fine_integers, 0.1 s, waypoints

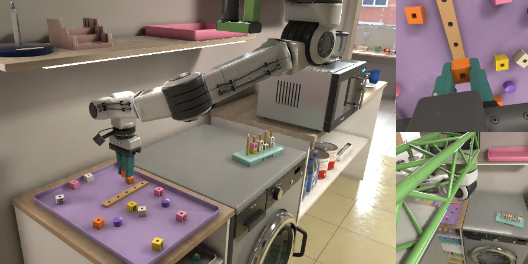R 753 290 99, 0 0 -100, -100 -10 0, 23. Base. Camera -88 896 624, 62 -70 -35, -74 -67 3
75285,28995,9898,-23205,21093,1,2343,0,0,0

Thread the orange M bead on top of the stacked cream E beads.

74277,23427,10552,-23690,20659,-4,1441,39,-24,1
